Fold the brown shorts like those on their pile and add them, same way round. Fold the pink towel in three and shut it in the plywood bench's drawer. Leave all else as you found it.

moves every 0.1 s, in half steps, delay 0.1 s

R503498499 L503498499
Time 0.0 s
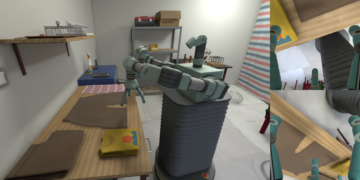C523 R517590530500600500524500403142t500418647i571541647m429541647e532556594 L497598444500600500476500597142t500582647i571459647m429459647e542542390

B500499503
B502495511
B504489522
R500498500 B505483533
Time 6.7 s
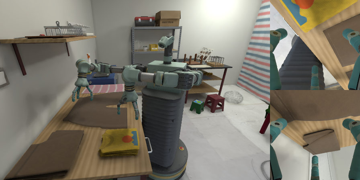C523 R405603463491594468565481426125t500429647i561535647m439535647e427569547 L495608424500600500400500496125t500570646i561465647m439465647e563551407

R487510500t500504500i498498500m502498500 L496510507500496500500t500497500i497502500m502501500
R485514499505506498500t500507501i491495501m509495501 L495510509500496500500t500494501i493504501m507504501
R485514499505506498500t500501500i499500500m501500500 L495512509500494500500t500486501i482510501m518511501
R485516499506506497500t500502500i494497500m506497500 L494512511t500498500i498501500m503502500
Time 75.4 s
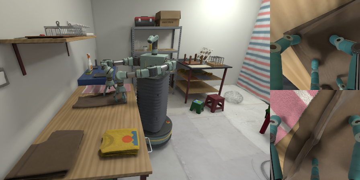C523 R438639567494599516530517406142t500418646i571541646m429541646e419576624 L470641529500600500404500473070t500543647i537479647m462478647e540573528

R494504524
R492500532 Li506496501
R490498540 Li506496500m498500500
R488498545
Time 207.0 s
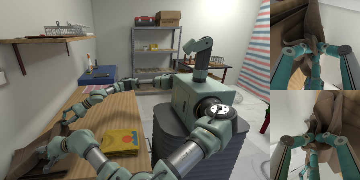C523 R397615410423552463563571468003t500490644i506505643m489503643e488585486 L402615358415548523448435445006t500513644i505493642m489496643e509594302

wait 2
R508500502501502498500 L508500502501498498500
R512504502502502496500 L512504502499498497500
R517508502503502495500 L517508502498496495500
R519510503501502494500 L519510503498496495500
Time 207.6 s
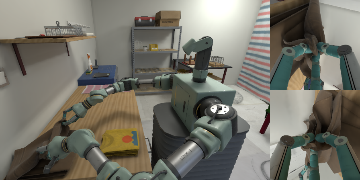C523 R398616410423553464563570468003t500490644i506505643m489503643e488585487 L403616358416549522448436444006t500513644i505493642m489496643e509594302

R520512501501502494500 L521512504499496493500
R521514502501504494500e500498500 L521514502497496492500
R523516503502504492500 L523516503497496492500
R525516504504504493500 L526516502496494491500
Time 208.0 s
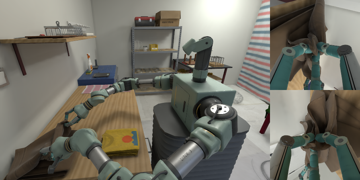C523 R401619411424556466565568467003t500490644i506505643m489503643e488585487 L406619358417553520446437444006t500513644i505493642m489496643e509594301

R528516503504502493500 L528518503497494489500
R528518503503502490500 L528518503497494489500
R528520503503504490500 L528520503497494489500
R528522503503504490500 L528520503497494489500
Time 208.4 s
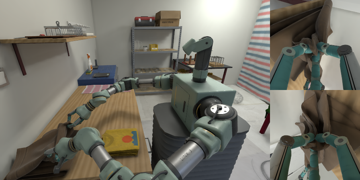C523 R405622411427560468568566467003t500490644i506505643m489503643e489585488 L410622358420557516445439443006t500513644i505493642m489496643e509594301

R526522502505504491500 L526520502497494489500
R526520502505504491500 L525520504497494489500e495494504
R524518501505504491500 L523520503496494491500
R521516502504504493500 L522518505496496491500
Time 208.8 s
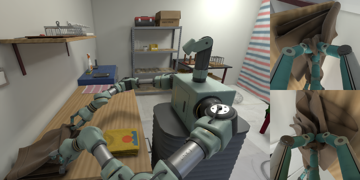C523 R409626411429564471570563467003t500490644i506505643m489503643e489585488 L414626359423562513443441442006t500513644i505493642m489496643e509593301

R520516501504504493500 L521516504497496492500
R520516501504504493500 L519514503497496492500
R520514501 L517514502497496492500
R517512502503502495500 L515512501497496494500
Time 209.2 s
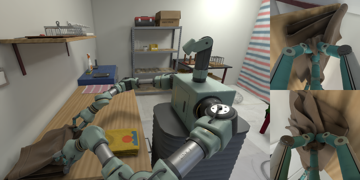C523 R411629411431567473572561467003t500490644i506505643m489503643e488585488 L416629359425565510442443442006t500513644i505493642m489496643e509593301

L512508502
hold
hold
hold
